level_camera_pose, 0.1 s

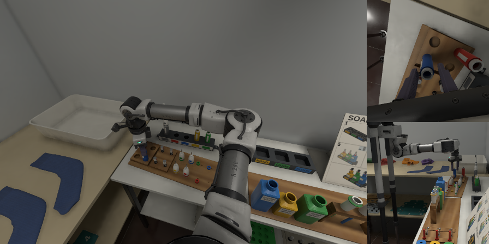R -177 536 440, 0 100 1, -27 -1 96, 40. Base. Camera 1427, 0 65 76, 100 0 0
R456634360500600501473499596040 B500500500

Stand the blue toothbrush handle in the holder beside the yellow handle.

R456634360500600501474499596000
